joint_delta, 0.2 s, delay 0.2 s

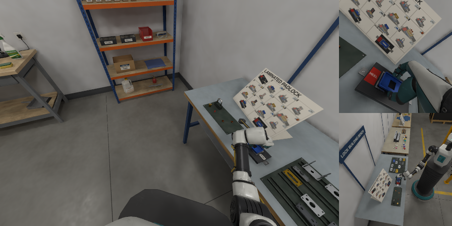R joints 23 5 72 -31 -69 58, 554 -361 36, 7 -8 -99, 58 -81 11, 42, tips 15 18 124, 24 75 126, 6 75 125, -10 43 56, -22 42 51. Torso joints 441. Base. Camera 69 18 691, 66 18 -73, 26 -96 0

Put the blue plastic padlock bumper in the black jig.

R499499500504499500485t501515498i499493499m500492498r500499500l501500500 B500500500
